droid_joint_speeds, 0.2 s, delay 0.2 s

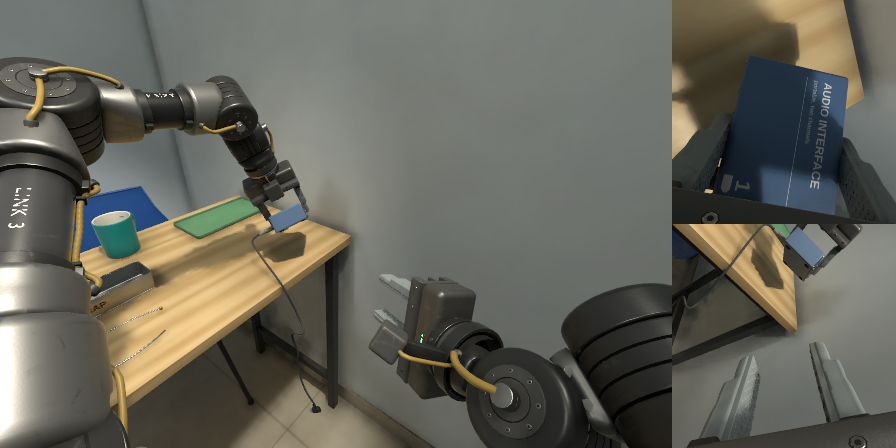R joints 94 0 -75 126 -61 -54 -116, 415 188 906, 49 82 -28, 35 11 93, 40. L joints -33 127 28 85 -55 27 -6, 581 537 865, 39 -10 -92, 74 -56 37, 75. Torso joints 460. Camera 124 55 1184, 71 53 -47, 60 -80 0

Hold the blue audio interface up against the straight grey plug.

[0.01, 0.00, 0.00, 0.01, -0.01, 0.00, 0.01, 0.64, -0.05, -0.01, -0.18, -0.17, 0.29, -0.05, -0.76, 0.41, -0.001]
